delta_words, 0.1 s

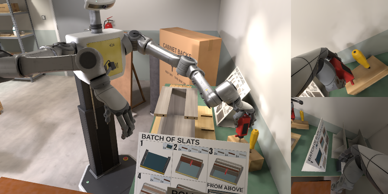R -105 400 585, -11 98 14, 77 17 -61, 79, tips 11 3 134, 24 99 136, 7 98 136, -11 100 132. L 463 600 850, 4 100 9, -98 5 -19, 45, tips 14 -21 133, 29 -82 136, 9 -83 136, -12 -69 130. Base. Camera 1509, -1 45 89, 100 3 0

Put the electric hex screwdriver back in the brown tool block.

R right 0 close 1t500500500i500500500m500500500r500501500 L right 0 open 15t498509501i497492500m498491500r500482501
